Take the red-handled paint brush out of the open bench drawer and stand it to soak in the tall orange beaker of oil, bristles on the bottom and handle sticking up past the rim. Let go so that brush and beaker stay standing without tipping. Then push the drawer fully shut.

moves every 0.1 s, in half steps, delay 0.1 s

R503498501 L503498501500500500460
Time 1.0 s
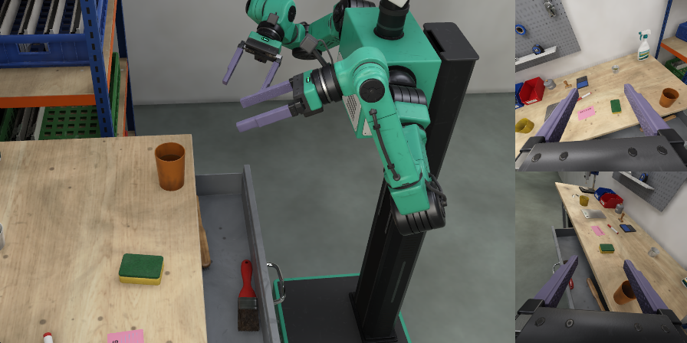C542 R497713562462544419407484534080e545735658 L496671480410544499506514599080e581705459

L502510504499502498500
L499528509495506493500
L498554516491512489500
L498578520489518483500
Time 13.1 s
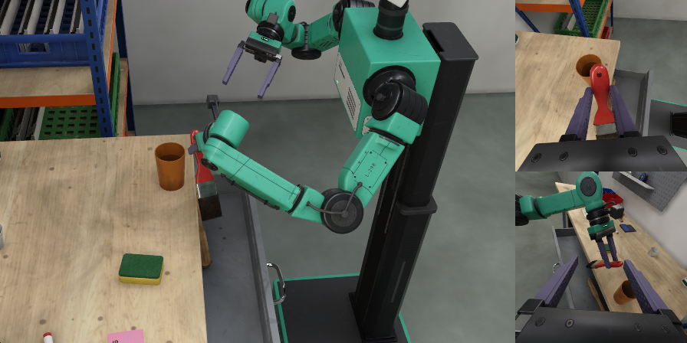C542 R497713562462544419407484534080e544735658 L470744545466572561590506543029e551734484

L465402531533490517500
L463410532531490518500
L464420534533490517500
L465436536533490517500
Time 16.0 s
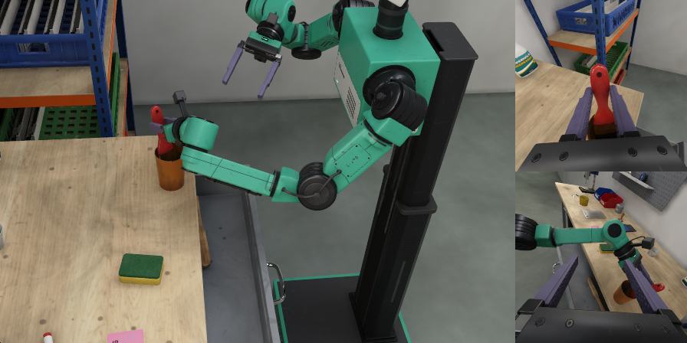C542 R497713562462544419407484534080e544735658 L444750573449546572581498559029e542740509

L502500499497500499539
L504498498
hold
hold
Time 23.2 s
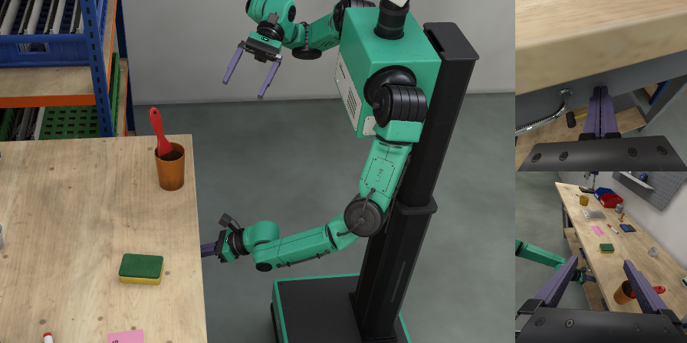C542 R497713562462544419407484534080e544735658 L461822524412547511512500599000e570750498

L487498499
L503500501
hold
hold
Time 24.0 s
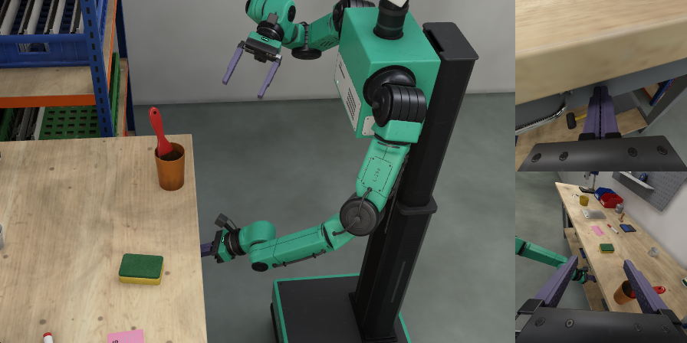C542 R497713562462544419407484534080e544735658 L460822524412547511512500599000e568750498

L555492508500500496540
L574486513499500492540
L588478514499500487540
L591474512498500484540
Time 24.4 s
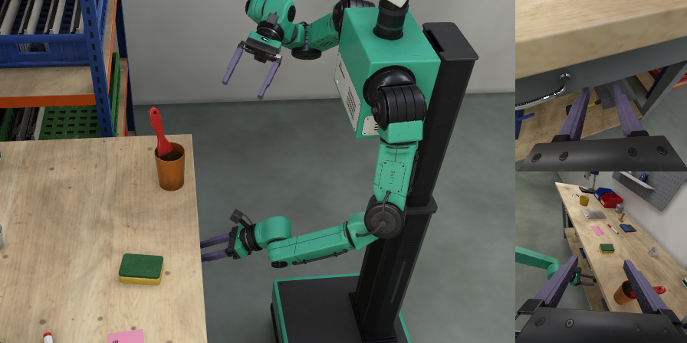C542 R497713562462544419407484534080e544735658 L473820526415552511513500599055e581752500

L584476509497500482500
L571482505498500484500e574490565
L551488503499498487500e549488547
L534490503499498492500e530490526
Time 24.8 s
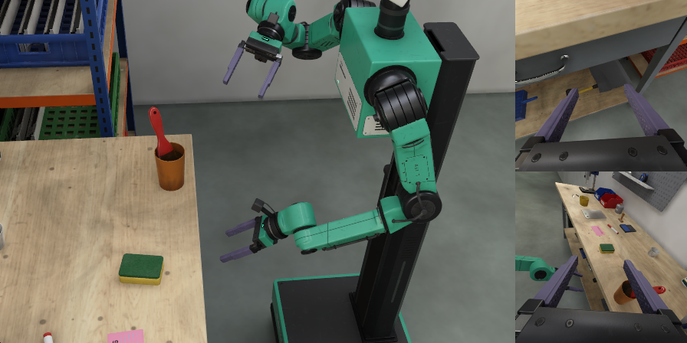C542 R497713562462544419407484534080e544735658 L490815527422562510513500599080e602751512

L518494501e516494513
L506498500
hold
hold
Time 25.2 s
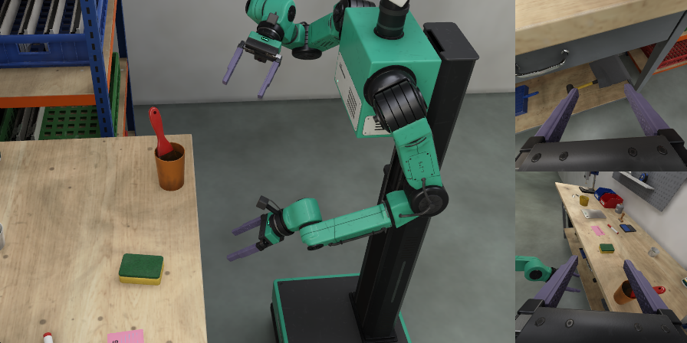C542 R497713562462544419407484534080e544735658 L493814527424564509512500599080e607749516

hold
hold
hold
hold
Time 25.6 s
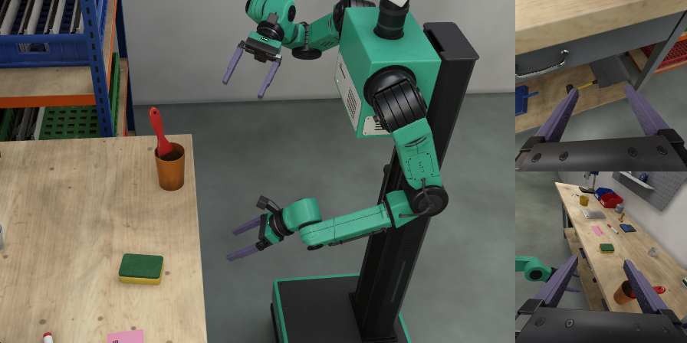C542 R497713562462544419407484534080e544735658 L493814527424564509512500599080e606749516

hold
hold
hold
hold
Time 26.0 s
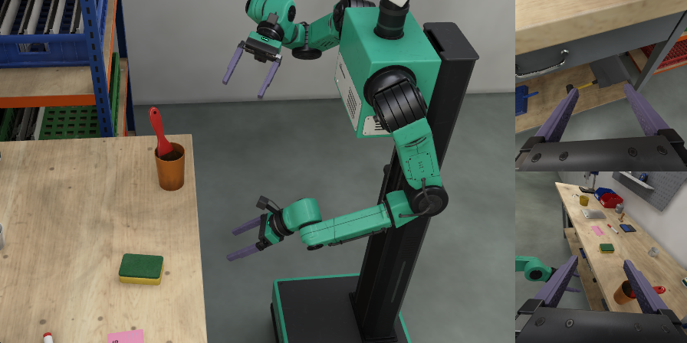C542 R497713562462544419407484534080e544735658 L493814527424564509512500599080e606749516

hold
hold
hold
hold
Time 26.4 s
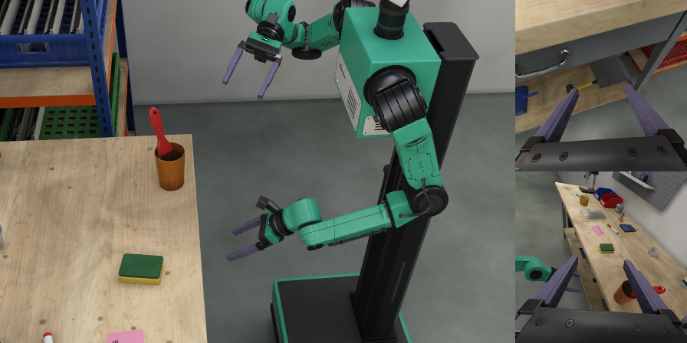C542 R497713562462544419407484534080e544735658 L493814527424564509512500599080e606749516

done
